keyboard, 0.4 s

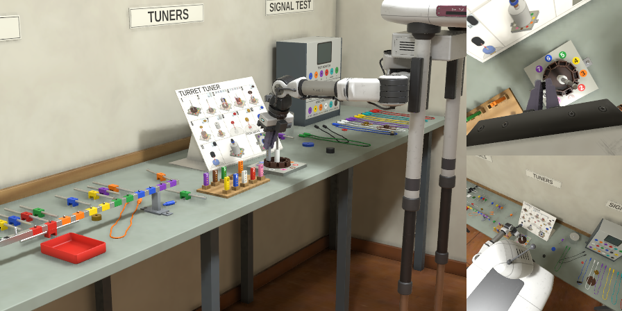R 115 570 2406, -21 93 31, 82 0 58, 8. Base. Camera 659, 0 24 97, 100 1 0

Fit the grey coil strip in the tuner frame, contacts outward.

> f6 x3
